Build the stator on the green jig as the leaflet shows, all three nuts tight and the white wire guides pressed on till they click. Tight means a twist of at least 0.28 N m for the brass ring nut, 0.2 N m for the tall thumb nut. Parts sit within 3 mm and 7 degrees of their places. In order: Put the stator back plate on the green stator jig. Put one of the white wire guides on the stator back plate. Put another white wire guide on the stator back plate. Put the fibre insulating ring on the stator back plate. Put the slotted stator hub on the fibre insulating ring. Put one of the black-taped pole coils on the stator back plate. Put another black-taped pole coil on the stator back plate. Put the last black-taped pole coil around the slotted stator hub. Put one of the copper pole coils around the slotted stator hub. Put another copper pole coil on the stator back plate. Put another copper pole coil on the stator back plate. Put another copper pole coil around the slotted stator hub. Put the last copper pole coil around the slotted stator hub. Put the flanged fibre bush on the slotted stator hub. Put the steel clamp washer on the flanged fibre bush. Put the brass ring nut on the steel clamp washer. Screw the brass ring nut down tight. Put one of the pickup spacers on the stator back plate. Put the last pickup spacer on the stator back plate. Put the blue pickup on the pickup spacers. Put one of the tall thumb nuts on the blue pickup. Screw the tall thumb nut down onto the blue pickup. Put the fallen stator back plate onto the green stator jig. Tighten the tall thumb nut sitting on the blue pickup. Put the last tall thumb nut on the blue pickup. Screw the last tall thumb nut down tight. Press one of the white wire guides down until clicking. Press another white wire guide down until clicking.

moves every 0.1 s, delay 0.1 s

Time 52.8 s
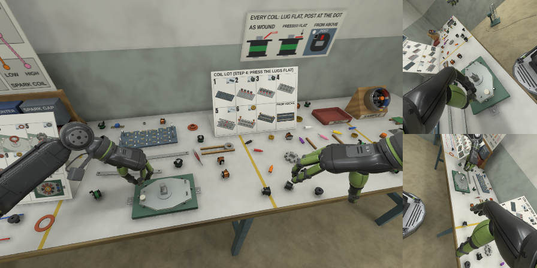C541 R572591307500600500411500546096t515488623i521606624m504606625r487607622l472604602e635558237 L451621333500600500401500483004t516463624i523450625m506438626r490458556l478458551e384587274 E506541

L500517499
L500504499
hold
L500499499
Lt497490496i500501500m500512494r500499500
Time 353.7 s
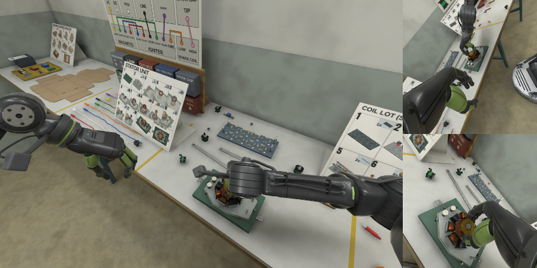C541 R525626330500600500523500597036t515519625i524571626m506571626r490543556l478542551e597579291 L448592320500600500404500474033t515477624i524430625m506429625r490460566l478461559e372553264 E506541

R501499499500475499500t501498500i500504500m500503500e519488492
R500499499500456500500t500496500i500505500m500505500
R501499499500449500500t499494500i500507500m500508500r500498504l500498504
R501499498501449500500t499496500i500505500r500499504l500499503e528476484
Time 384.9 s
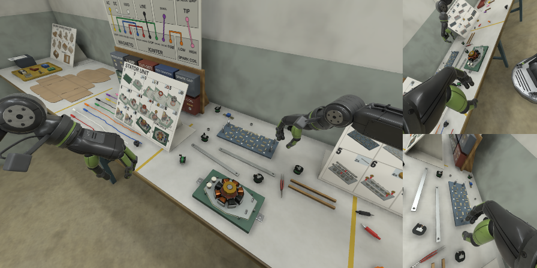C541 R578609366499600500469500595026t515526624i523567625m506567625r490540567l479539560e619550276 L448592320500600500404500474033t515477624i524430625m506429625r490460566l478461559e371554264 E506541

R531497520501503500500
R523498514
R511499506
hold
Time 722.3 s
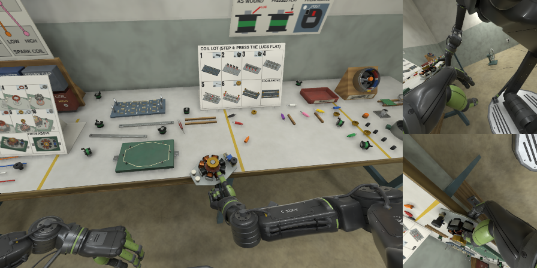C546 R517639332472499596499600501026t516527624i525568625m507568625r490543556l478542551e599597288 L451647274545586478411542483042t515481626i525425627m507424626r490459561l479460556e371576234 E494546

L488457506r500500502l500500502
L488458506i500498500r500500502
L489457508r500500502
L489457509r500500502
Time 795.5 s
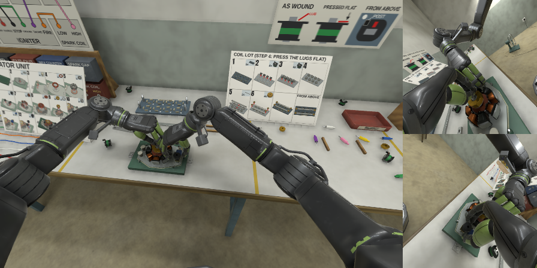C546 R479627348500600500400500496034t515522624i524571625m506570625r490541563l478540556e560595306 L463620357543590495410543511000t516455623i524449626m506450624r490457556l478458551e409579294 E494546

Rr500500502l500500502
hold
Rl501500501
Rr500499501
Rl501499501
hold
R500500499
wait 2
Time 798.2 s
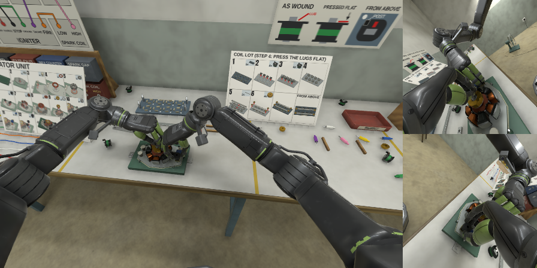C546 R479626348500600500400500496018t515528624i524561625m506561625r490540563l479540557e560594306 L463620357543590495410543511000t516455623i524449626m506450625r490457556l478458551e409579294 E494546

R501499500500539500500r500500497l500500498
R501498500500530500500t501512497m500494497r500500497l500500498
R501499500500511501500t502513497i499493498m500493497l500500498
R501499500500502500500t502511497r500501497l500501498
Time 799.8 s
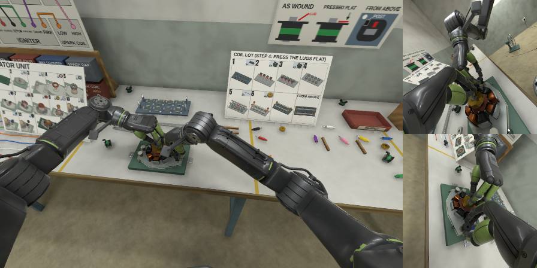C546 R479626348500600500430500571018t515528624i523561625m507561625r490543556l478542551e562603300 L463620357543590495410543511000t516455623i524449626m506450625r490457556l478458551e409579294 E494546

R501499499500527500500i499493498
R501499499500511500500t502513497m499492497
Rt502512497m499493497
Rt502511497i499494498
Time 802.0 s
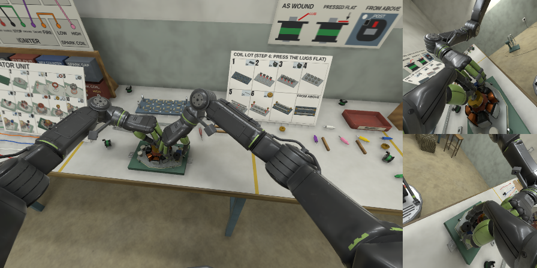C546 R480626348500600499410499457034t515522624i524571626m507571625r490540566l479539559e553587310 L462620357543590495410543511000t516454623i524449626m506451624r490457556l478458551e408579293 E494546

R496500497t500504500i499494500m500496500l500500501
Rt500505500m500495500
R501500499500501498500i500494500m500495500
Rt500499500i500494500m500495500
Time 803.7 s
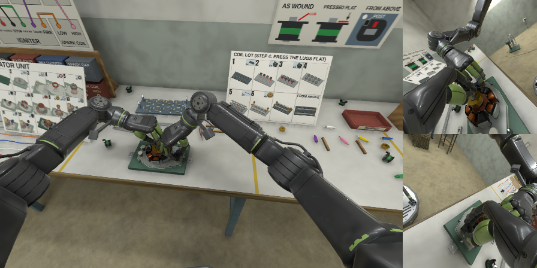C546 R479626347500600500404500472018t513527624i524559626m506561625r490540560l479540554e556590309 L463620357543590495410543511000t516454623i524448626m506451624r490457556l478458551e409579294 E494546

hold
hold
Rt502512497i499493497m500494498
Rt500503499i500498499m500498499
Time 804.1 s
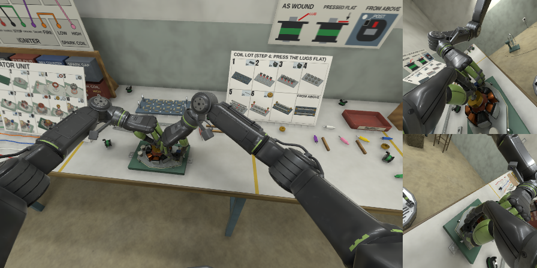C546 R479626348500600500403500474019t514527624i525560626m506561625r490541557l479540552e557591308 L463620357543590495410543511000t516454623i524448626m506451624r490457556l478458551e409579294 E494546

Rt500498500i500501500m500501500r500500501
Rt500497500i499503500m500503500
Rt500495500i500506500m500506500l500500501
Rt500494500i500512499m500508500r500499503l500499502
Rt501498500i499510499r500498503l500499505
Rt501501500i499504500r500500505
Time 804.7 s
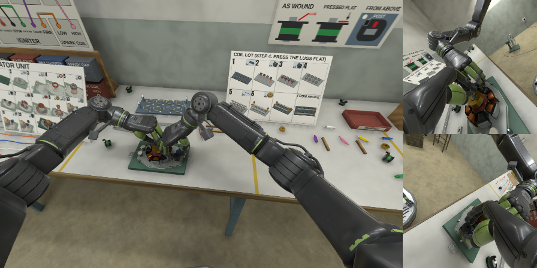C546 R479626348500600500403500474031t514522624i525567626m506568625r490540559l479540553e557591308 L463620357543590495410543511000t516454623i524448626m506451624r490457556l478458551e409579293 E494546

R501499498500498500500l500499503
R501499498500487500500r500501503l500500502
R500499499500476500500l500500502
R500499499500472500500r500500502
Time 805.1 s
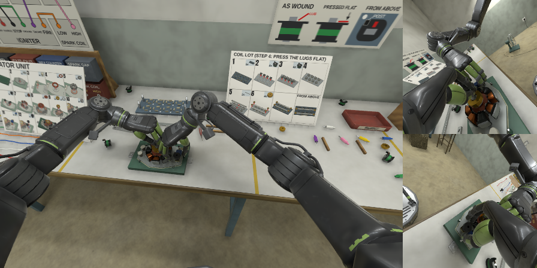C546 R479627348500600500406500466034t515522624i523571626m506571625r491540564l478539558e555589309 L463620357542590495410543511000t516454623i524448626m506451624r490457556l478458551e408579294 E494546

R498499497500474500500l500500502
R497499497
R498500498
Rl500501501
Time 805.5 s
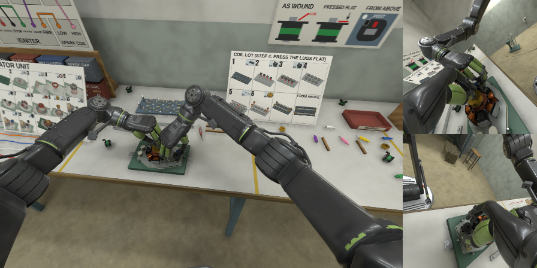C546 R480626348499600500421499438033t515522624i523571626m506571625r491540566l479539559e547584311 L462620357543590495411543510000t516453623i524448626m506452624r490457556l478458551e408579293 E494546

hold
hold
R500499500500501499500l500500501 L502501499
L502503499
hold
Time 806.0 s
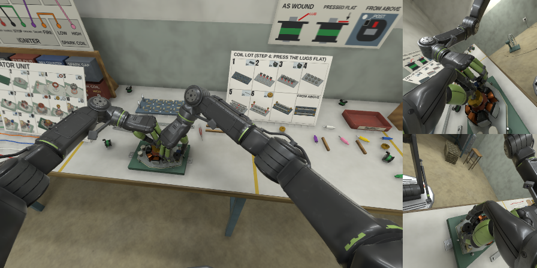C546 R479627348499600500421499438033t515522624i523571626m506571625r491540566l479539560e547584311 L462620357543590495410543510000t517453623i524448626m506452624r490457556l478458551e409579294 E494546

hold
hold
Rt500504500i500495500m500495500l500500499
R500499499 L502502498
Rt500504500i500494500m500495500
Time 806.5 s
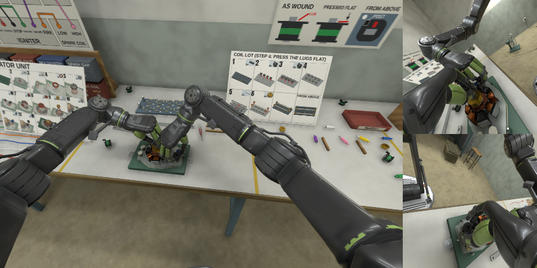C546 R480627348499600500421500438029t515524624i524568626m506568625r491540566l479539560e547584312 L462620358543590495410543510000t517453622i524448626m506452624r490457556l478458551e409579294 E494546

Rt500504500i500494500m500495500
Ri500494500m500495500
Rt500498500i500494500m500495500
Rt500501500i500498500m500499500
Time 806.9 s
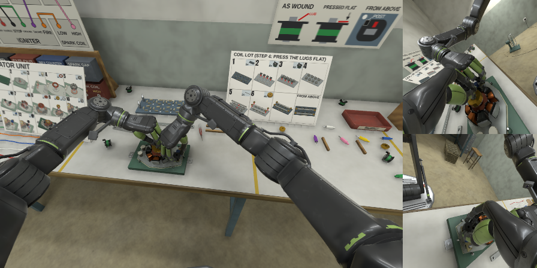C546 R480627348499600500421500438021t515526624i524561626m507563626r491540566l479539559e547584312 L462620357543590495410543510000t516453622i524448626m506452624r490457556l478458551e409579294 E494546

Rt501514497i499494498m499494497r499500499l500500499
Rt503526491i498489495m499489494r500500497l500500497
Rt504533487i497485494m499485493r500500497
Rr500500497l500500497
Ri497484494m500485493r500500497
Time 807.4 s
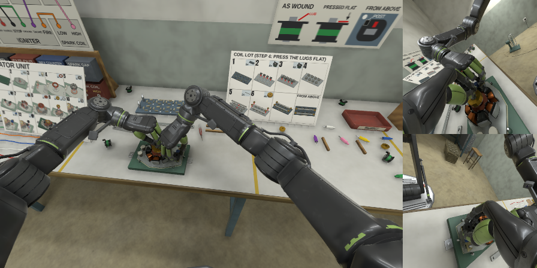C546 R480627348500600500421500438017t515529624i523560625m506561625r490540563l479539557e547584311 L462620357543590495410543510000t516453622i524448626m506451624r490457556l478458551e409579294 E494546

Rr500500497l500500498
Rr500500497l500501498
hold
Rt503532487r500501498l500501498
hold
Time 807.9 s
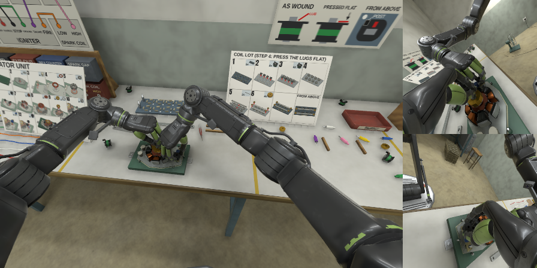C546 R480627348500600500422500438017t515529624i523560625m507561625r491540559l479540553e547584311 L463620357543590495410543510000t516453622i524448626m506451624r490457556l478458551e409579294 E494546

R500499499499503500500
R500499499499509500500r499501498l500501498
R500499500500513500500
R500499500500514500500
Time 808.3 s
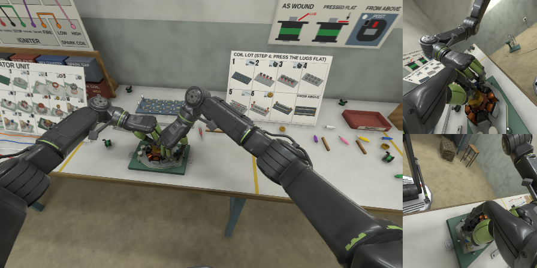C546 R479627347500600500417500444017t514529624i523560625m507561625r490541557l479542551e549585311 L462620357543590495410543510000t517453622i524448626m506452624r490457556l478458551e409579294 E494546

R500499500499511500500r500502500
R500499500499506500500
hold
hold
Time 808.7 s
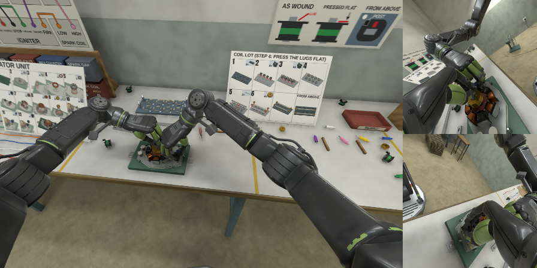C546 R479627348500600501411500455017t514529624i523560625m507561625r490543556l479542551e552588310 L462620357543590495410543510000t516453622i524448626m506451624r490457556l478458551e409579294 E494546

R500498500499508500500
R500498500499515500500
R501498499500511500500
hold
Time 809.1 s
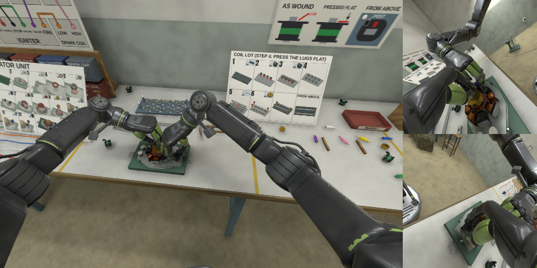C546 R479627347500600500406500467017t514529624i523560625m507562625r490543556l479542551e555590309 L463620357543590495410543511000t516453622i524448626m506451624r490457556l478458551e409579294 E494546

hold
R500498500500508500500e506500500
R500498500500514500500
R501498500500510501500
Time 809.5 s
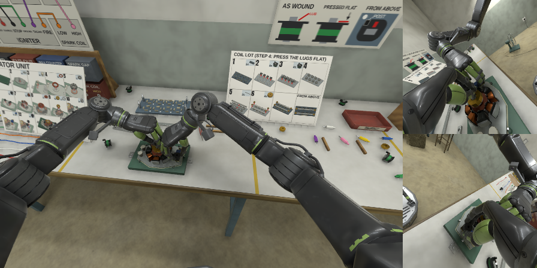C546 R479627347500600500403500476017t514529624i523560625m507562625r490543556l479542551e557590309 L463620357543590495410543511000t516453622i524448626m506451624r490457556l478458551e409579293 E494546

R501498500500504501500
hold
hold
R501498500500508500500
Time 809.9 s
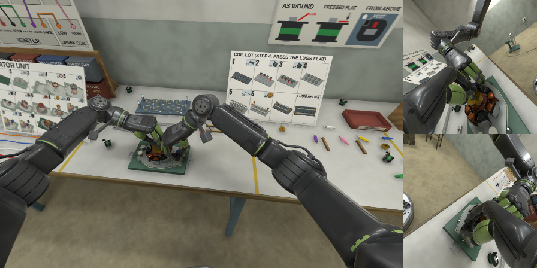C546 R479627348500600500402500482017t514529624i523560625m507562625r490543556l479542551e559592308 L463620357543590495410543511000t516453622i524448626m506451624r490457556l478458551e409579294 E494546

R501498500500514500500t505532487r499501499
R501498500500510500500
hold
hold
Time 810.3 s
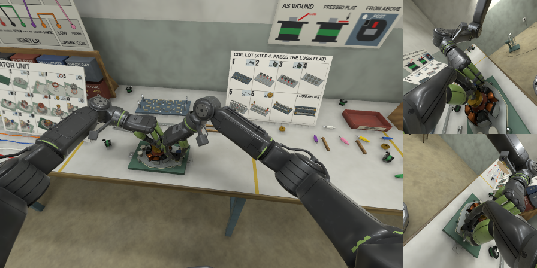C546 R479627348500600500400500495017t515529624i523560626m507561625r490543556l478542550e561593307 L463620357543590495410543511000t516453622i524448626m506451624r490457556l478458551e409579294 E494546

Rt503525491i498488495m499489495
Rt501509498i500496499m499496499
Rt500499500i500501500m500501500
Rt500497500i500503500m501503500
Rt500495500i499505500m501505500
Rt500493499i500510499m500508499r500498503l500498504
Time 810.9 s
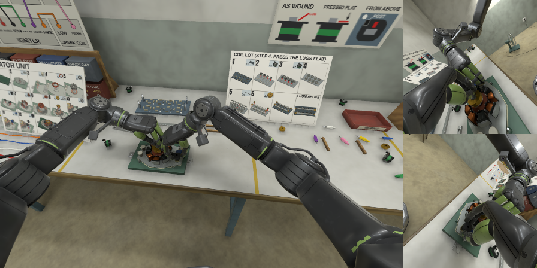C546 R479627348500600500400500495022t515527624i524563626m507564626r489543556l478542550e561593307 L463620357543590495410543511000t516453622i524448626m506451624r490457556l478458551e409579294 E494546

Rt500496500m499506500r500499503l500499503
Rt500499500i500504500r500498506l501498505
Rr500499503l500499503
Rt500501500i500499500r500500502
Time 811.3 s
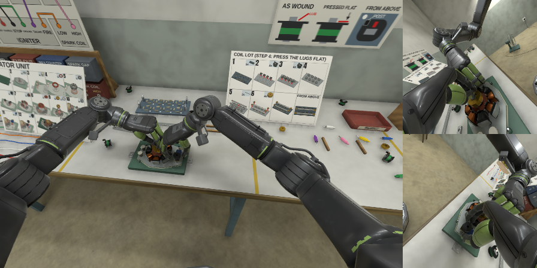C546 R479627348500600500400500495035t515521624i524572625m506571625r490542560l478540554e561593307 L463620357543590495410543511000t516453622i524448626m506451624r490457556l478458551e409579294 E494546

Rr500500502l500500502
hold
Rr500500502l501500502
Rr500500502l501500502
R501498499
R501498499500497500500
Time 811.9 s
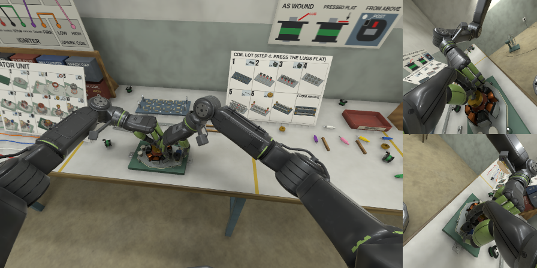C546 R479627348500600500400500495034t515522624i523571625m506571625r490541565l479539559e561593307 L463620357543590495410543511000t516453622i524448626m506451624r490457556l478458551e409579294 E494546

R500498499501482500500r500499501
R500499499501467500500
R500499498500460500500
R500499498500460500500
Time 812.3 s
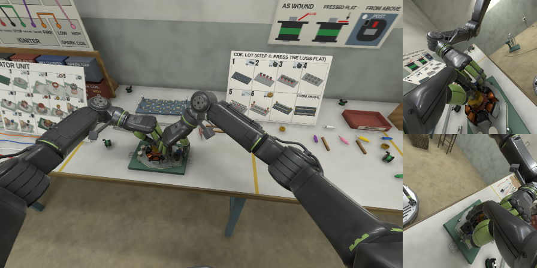C546 R480627348500600500407500462034t515522624i524571625m506571625r490540566l479539559e556589309 L462620357543590495410543511000t516452622i524448626m506451624r490457556l478458551e409579294 E494546

R498499497500476500500l500500501
R497500498500494499500
hold
hold
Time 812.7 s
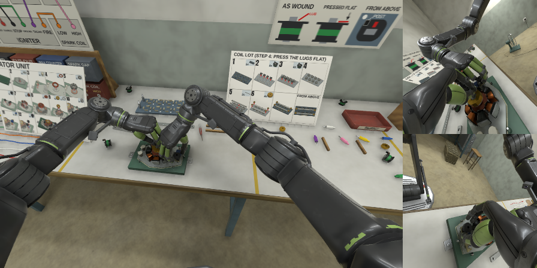C546 R479627348499600500422499438034t515522624i524571625m506571625r490540566l479539559e547583312 L463620357543590495411543511000t516452622i524447626m506452624r490457556l478458551e409579294 E494546

Rt500504500i500496500m500495500
hold
Rt500504500i500496500m500494500
Rt499504500i500496500m500494500
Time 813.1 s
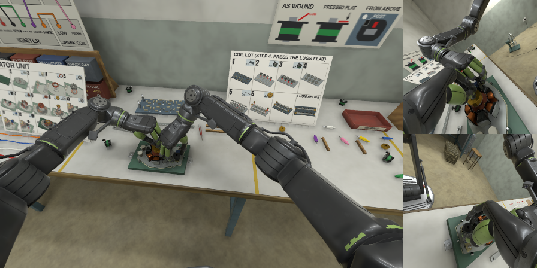C546 R479627348499600500422499438027t516525624i524567625m506567626r490540566l479539559e547583312 L462620357543590495410543510000t516452622i524448626m506452624r490457556l478458551e409579294 E494546

Rt499499500i500496500m500494500
Ri500496500m500494500
Ri500496500m500499499
Ri500496500
R501500500i500496500
Rt500502500i500499500m500499500
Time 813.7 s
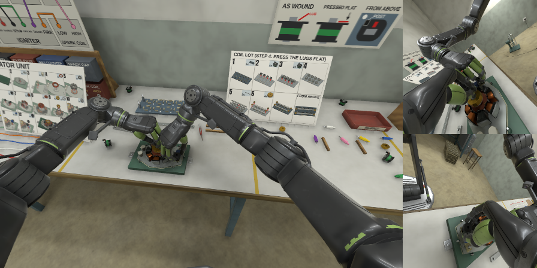C546 R479627348499600500422499438022t515524624i524561625m506562625r490540566l479539559e547583312 L462620357543590495410543510000t516452622i524448626m506452624r490457556l478458551e409579294 E494546

Rt501514497i499495498m500493498r500500499l500500499
Rt502525493i498489496m499488495r500500497l500500497
Rt503532488i497485494m499484492l501500497
R501499500500501499500t503530488r500500497l501501497
R501499500500506499500t503531488i497484494m499484493r500500497
R501499500500512499500l500500498
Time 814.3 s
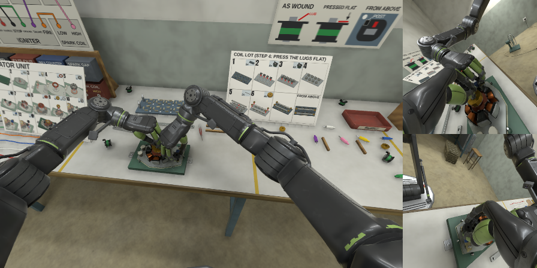C546 R479627348499600500422500438017t515528624i523560625m506560625r490540563l479539556e547583312 L462620357543590495410543510000t516452622i524447626m506452624r490457556l478458551e409579294 E494546

R501499500500514500500r500500497l500500498
R501499500499514500500
R501499501499509500500r500501497l500501498
hold
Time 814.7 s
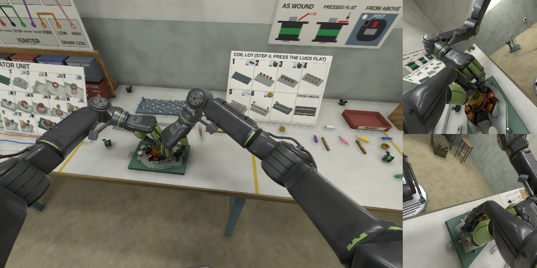C546 R479627347500600501412500452017t514528624i523560625m505560625r490540559l479540553e552587310 L462620357543590495410543510000t516452622i524447626m506452624r490457556l478458551e409579294 E494546

hold
R501499500499509499500i498483493r500501499l500501499
R501499500500515499500
R501499500500511500500
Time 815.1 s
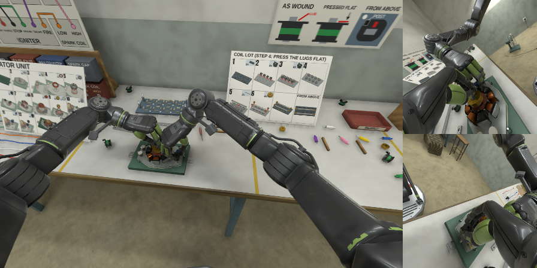C546 R479627347500600500409500459016t514528624i523560625m505560625r490541557l479541552e554588310 L463620357543590495410543511000t516452622i524447626m506452624r490457556l478458551e409579294 E494546

Rm500484492r500501499
hold
hold
R501499500500508500500
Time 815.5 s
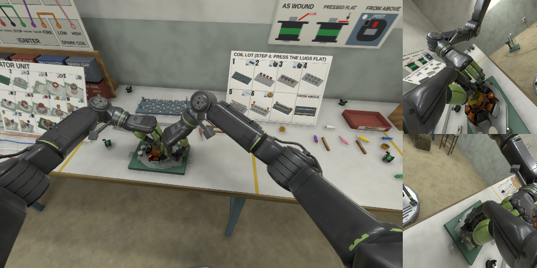C546 R479627347500600500405500468016t514528624i523559625m504560625r490542556l479541551e556590309 L463620357543590495410543511000t516452622i524447626m506452624r490457556l478458551e409579294 E494546

R501499500500515500500
R501499500500511500500
hold
hold
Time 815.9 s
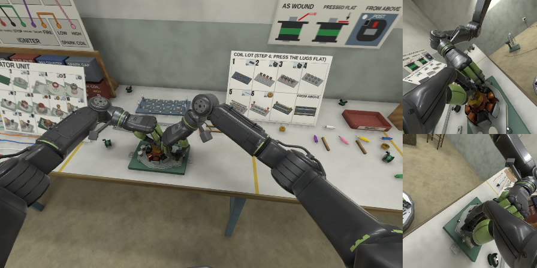C546 R479627348500600499402500481016t514528624i523559625m504559625r490542556l479541551e558592308 L463620357543590495410543511000t516452622i524447626m506452624r490457556l478458551e409579294 E494546

R501499500501508500500
R501499500501514500500e511503497
R502498500500510501500t502531487r499501499
hold
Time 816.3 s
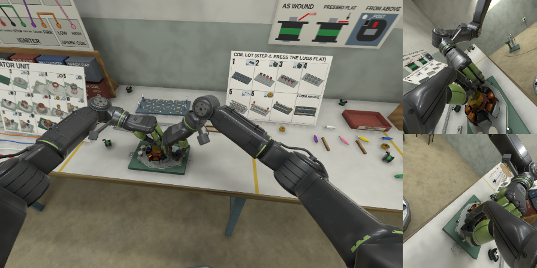C546 R479627348500600500400500492016t515528624i523559625m504559625r490542556l479541551e561593307 L463620357543590495410543511000t516452622i524447626m506451624r490457556l478458551e409579294 E494546

R501499500
hold
Rt501523492i498487495m501488494
Rt500508498i499496498m501496498
Rt500499500i500501500m500501500
Rt500497500i500503500m499503500
Rt500496500i500504500m499504500
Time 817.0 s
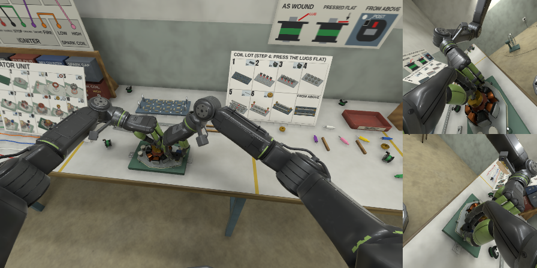C546 R479627348499600500400499495020t514527624i524561625m504561626r490543556l478542551e562593307 L463620357543590495410543511000t516452622i524447626m506451624r490457556l478458551e409579294 E494546

R501499499t500493500i500510500m500510500r500498504l500500503
Rt500497500m502508500r500499504l500499503
Ri500505500r500498507l501498506
hold
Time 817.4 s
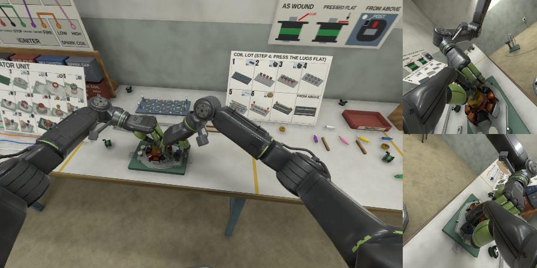C546 R479627348499600500400499495034t514521624i524571625m505571625r490541560l478541554e562593307 L463620357543590495410543511000t516452622i524447626m506451624r490457556l478458551e409579294 E494546

Rt501501500m501500500r500499505l500500503
Rr500500502l500500502
Rr500500502
hold
Rl500500501
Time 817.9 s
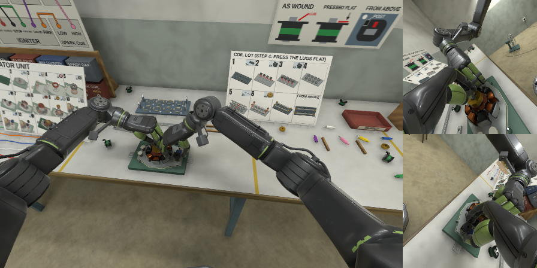C546 R479627348499600500400499495033t515523624i524571625m506571625r490540566l479539559e562593307 L463620357543590495410543511000t516452622i524447626m506451624r490457556l478458551e409579294 E494546

R501497499
R501496499500497499500
R501497499500482499500
R500499499500466500500
R500499499501459500500
